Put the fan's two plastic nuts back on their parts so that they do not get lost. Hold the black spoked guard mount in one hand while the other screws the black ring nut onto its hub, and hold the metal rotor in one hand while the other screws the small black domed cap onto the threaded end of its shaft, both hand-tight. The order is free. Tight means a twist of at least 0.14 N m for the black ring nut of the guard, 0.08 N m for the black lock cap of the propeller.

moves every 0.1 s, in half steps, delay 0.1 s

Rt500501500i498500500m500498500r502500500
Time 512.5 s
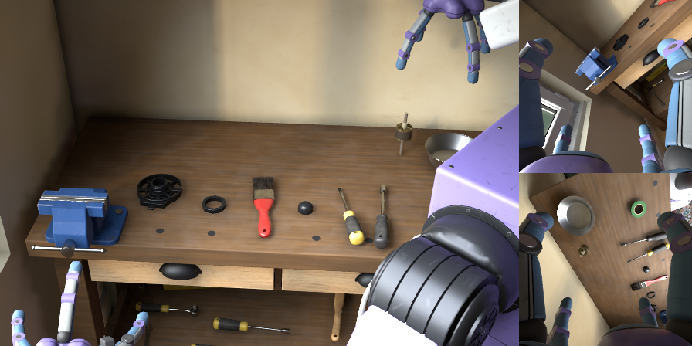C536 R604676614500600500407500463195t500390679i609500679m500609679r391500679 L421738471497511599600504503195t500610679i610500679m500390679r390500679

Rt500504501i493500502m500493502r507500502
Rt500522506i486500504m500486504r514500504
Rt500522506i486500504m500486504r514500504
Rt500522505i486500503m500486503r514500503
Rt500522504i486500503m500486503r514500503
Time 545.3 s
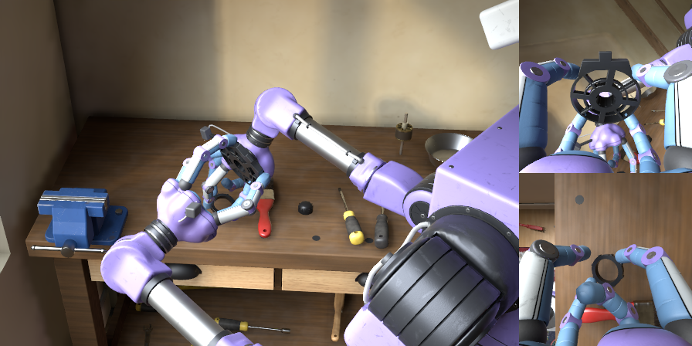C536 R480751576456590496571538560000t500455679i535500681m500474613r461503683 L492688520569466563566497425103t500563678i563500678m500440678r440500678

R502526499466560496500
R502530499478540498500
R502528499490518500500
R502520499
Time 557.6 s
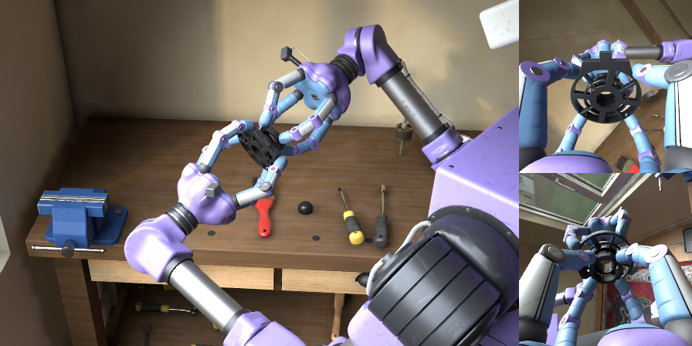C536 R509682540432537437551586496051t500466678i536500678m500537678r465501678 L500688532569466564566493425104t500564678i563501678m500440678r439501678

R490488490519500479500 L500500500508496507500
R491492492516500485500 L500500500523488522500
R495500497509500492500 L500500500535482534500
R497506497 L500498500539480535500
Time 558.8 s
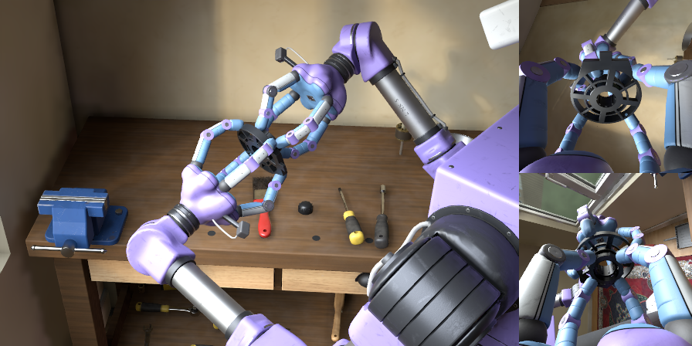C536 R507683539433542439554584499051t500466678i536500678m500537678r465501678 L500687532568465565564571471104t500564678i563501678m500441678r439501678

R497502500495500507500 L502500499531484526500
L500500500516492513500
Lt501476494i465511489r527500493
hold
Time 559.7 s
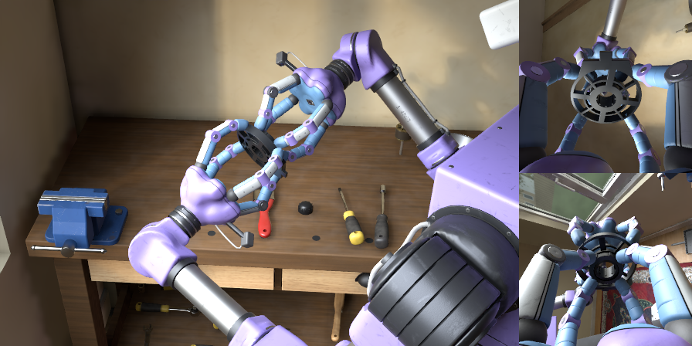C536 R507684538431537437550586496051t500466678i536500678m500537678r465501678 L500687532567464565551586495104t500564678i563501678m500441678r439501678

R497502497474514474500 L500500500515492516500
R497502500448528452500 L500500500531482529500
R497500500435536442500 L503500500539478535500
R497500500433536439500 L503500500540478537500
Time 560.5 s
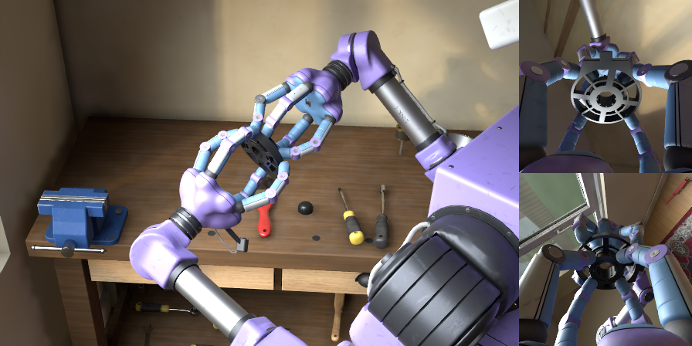C536 R506684538432537437572520433051t500466678i537500678m501536678r466501678 L500688532566462565513591540104t500564678i563501678m500441678r439501678

R500502500433536439500i468501483r531500483 L503500500540478537500t501476494i465510489m498523495
R499502498435536439500 L500500500540478537500
R499502498435536439500 L500500500531482529500
R499500498434536440500
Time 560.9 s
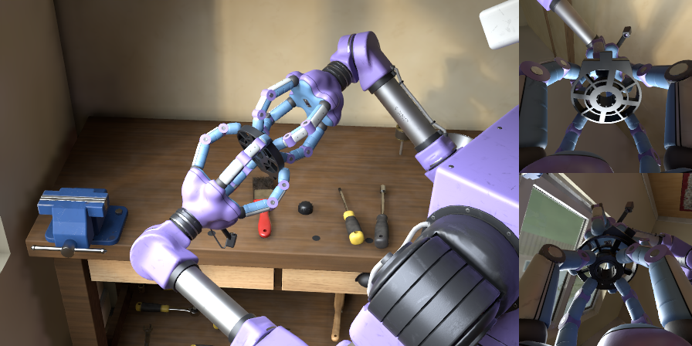C536 R506685538432537437547456423051t500465678i537500678m501536678r466501678 L500688532566461564482575564104t500564678i563501678m500441678r439501678

R502502499433536439500
R502502499433536439500 L500500503500500500500
R502502499440534445500
R499500498457524460500 Lt501475494
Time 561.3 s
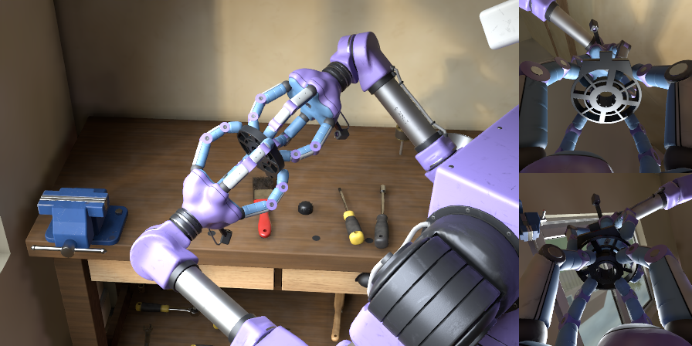C536 R506685538432537437499413450051t500465678i536500678m500536678r465500678 L500688532567461564475569568104t500564678i563501678m500441678r439501678

R500500497471516474500 L500498500
R499500498478512479500 Lt501476494
R502500499478512479500
R500500500478512479500
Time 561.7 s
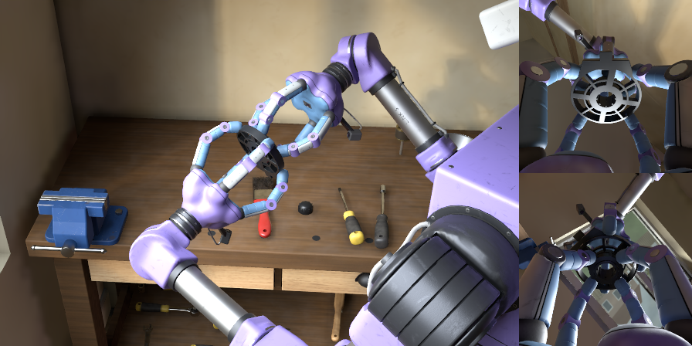C536 R506685537432537437472407476051t500466678i536500678m500536678r465500678 L500688532567461564475569568104t500564678i563501678m500441678r439501678

R502502499478512479500
R500500497478512479500
R500500497479512481500
R500500500479512481500
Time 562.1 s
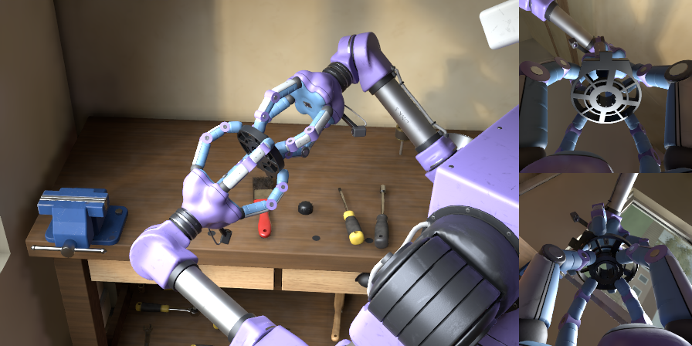C536 R506685537432537437456410494051t500466678i536500678m500536678r465501678 L500688532567461564475569568104t500564678i563501678m500441678r439501678

R500500500478512479500
R500500497478512479500
R500500497475514479500
R500500497462522466500 Lt501475494r526501493
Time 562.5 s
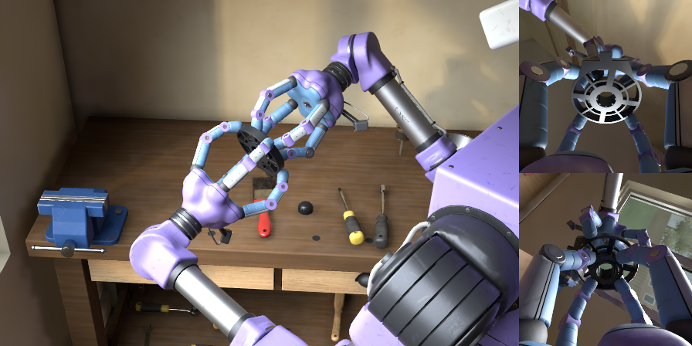C536 R506685537432537437444418512051t500466678i536500678m500536678r465501678 L500688532567461564475569568104t500564678i563501678m500441678r439501678

R500500497447530450500 Lt501476494
R500500497451526455500
R500500497465518469500
R500500500474514477500
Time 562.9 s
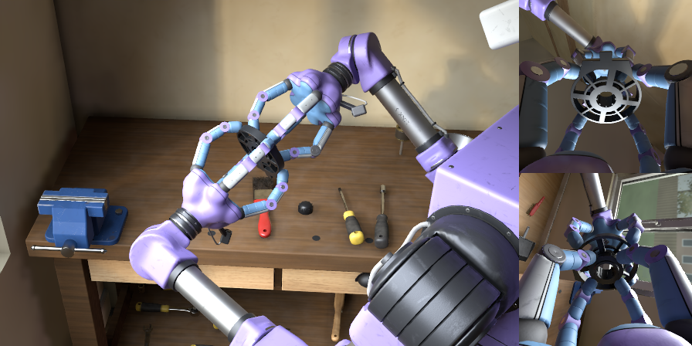C536 R506685537432537437429446546051t500466678i536501678m500537678r465501678 L500688531567461564475569568104t500564678i563501678m500441678r439501678

R499500498478512479500
R500500497478512479500
R500500497478512479500
R502500499468518469500
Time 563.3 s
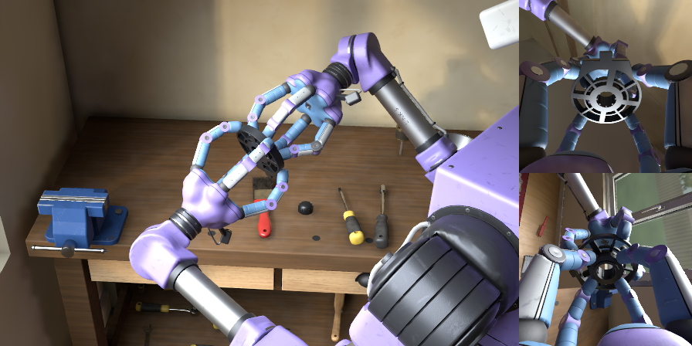C536 R506685537432537437427468560051t500466678i536501678m500537678r465501678 L500688532567461564475569568104t500564678i563501678m500441678r439501678

R499498498451528455500
R500498497438534442500
R500498497434536440500
R499500498442532447500 Lt501475494
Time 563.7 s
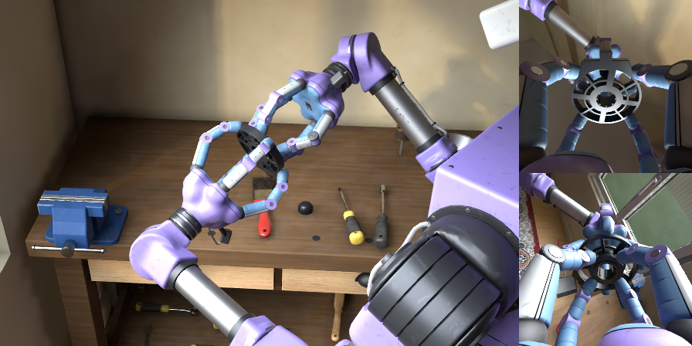C536 R506685537432537437436512576051t500466678i536501678m500537678r465501678 L500688532567461564475569568104t500564678i563501678m500441678r439501678

R499500498459524461500 Lt501476494
R499500498471516474500
R500500500510494510500 L500500500500500500500
hold
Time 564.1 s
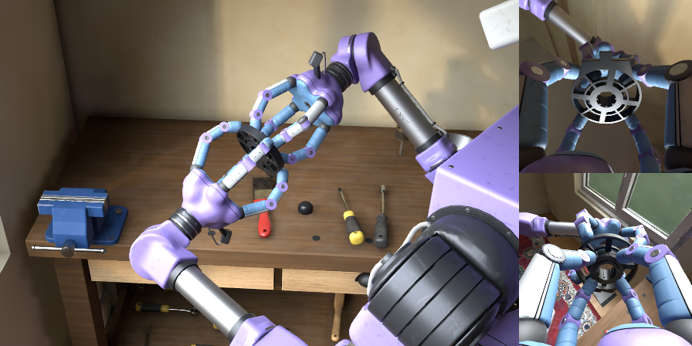C536 R506685537432537437460553575051t500466678i536500678m501537678r466502678 L500688532567461564475569568104t500564678i563501678m500441678r439502678

hold
hold
hold
R500500500491506492500
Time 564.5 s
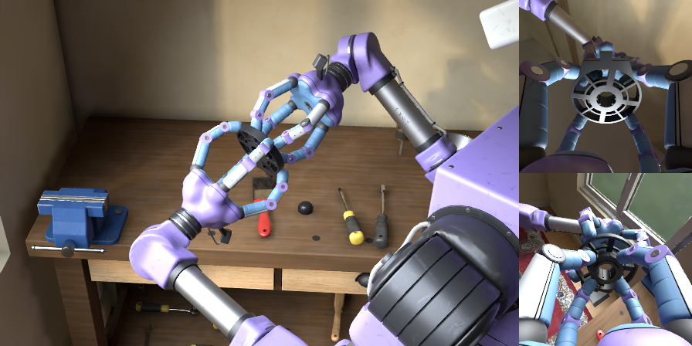C536 R506685537432537437453543577051t500466678i536501678m499537678r465500678 L500688532567461563475569568104t500564678i563502678m500441678r439501678

R500500500482510484500
R500500500486508486500
hold
hold
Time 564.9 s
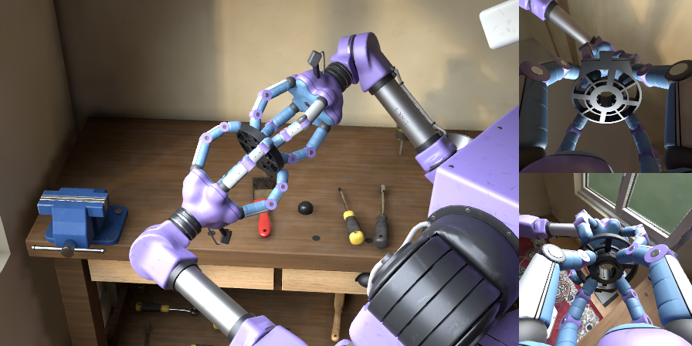C536 R506685537432537437460554575051t500466678i536500678m501537678r466501678 L500688532567461563476569568104t500564678i563501678m500441678r439502678

hold
R500500500497502497500
R500500500492504493500
hold
hold
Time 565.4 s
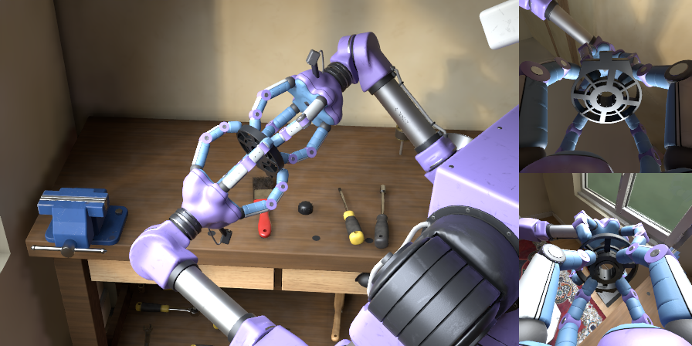C536 R506685537432537437462557573051t500466678i536500678m501537678r466502678 L500688532567461563476569568104t500564678i563501678m500441678r439502678

hold
R500500500488508489500
R500500500479512481500
R502500499485508484500
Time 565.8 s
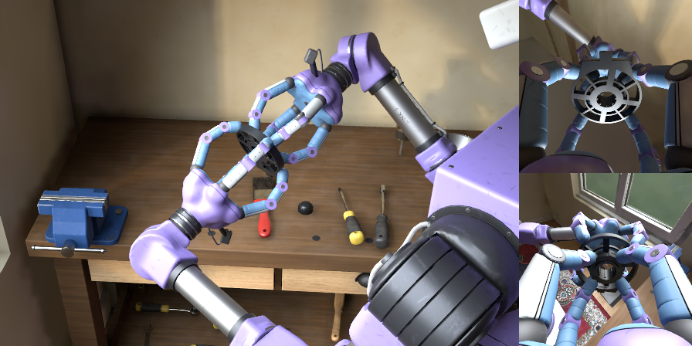C536 R506685537432537437468562571051t500466678i537500678m501537678r466502678 L500688532567461563476569568104t500564678i563501678m500441678r439502678

Rt500521490i468502484m498466482r531498484
R500500500499502498500
hold
hold
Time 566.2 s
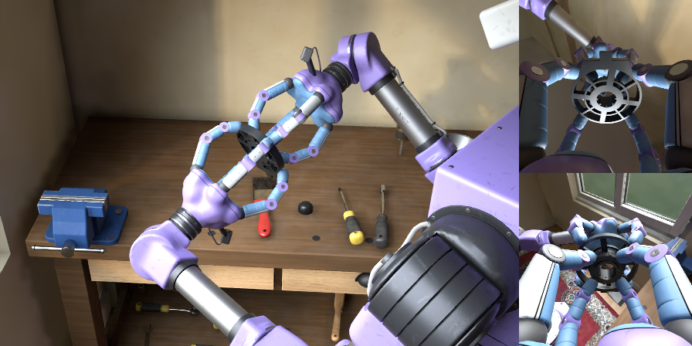C536 R506685537432537437472566569051t500466678i537500678m501537678r466502678 L500688531567461563476569568104t500564678i563501678m500441678r439502678

Lt501488498i482504496m500511498r514500497
Ri468503483r531497484 Lt500501500i499500500m500501500r501500500
Lt500502500i502500500m500498500r498500500
Lt500504500i504501500m500496500r496500500
Lt500510500i510501500m501486500r488498500
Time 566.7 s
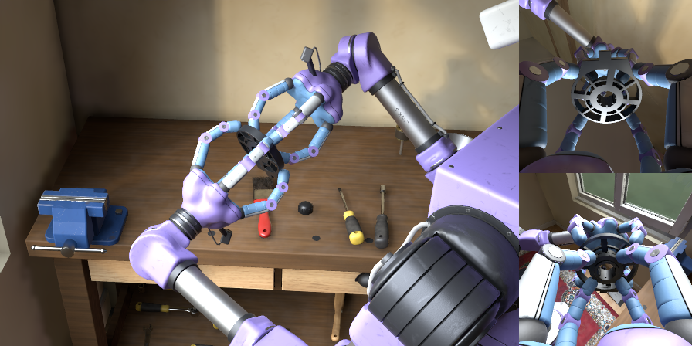C536 R506685537432537437472566569051t500466678i537500678m500537678r466501678 L500688531567461563476569568108t500567679i565500678m499440678r437503678

Lt500516500i517501500m501480500r482498500
Lt500510500i516500500m500484500r486498500
Li508499500m500491500r492499500
Ri469501485r532500483 Li501499500
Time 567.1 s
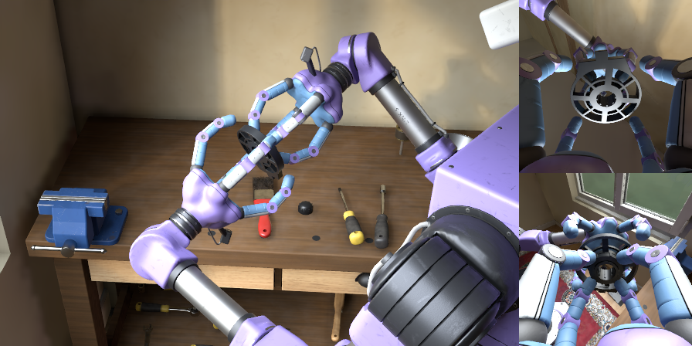C536 R506685537432537437473567569051t500466678i536501678m499537678r465500678 L500688532567461564475569568139t500581679i581501678m500422679r421501679

hold
R508496507 Li498500500
R521488519
R537480540508498504500
R552476561522496508500
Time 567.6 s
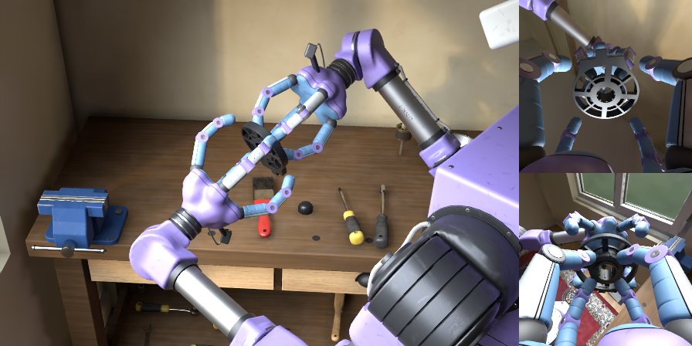C536 R509683540432538437472566570051t500466678i536501678m499537678r465500678 L500688532567461564475569568140t500580679i580500678m500420679r420501679

R538498570540494511500i469500485m502466482r532501483
R498538568558488512500
R460566555570482513500
R442574536573476511500
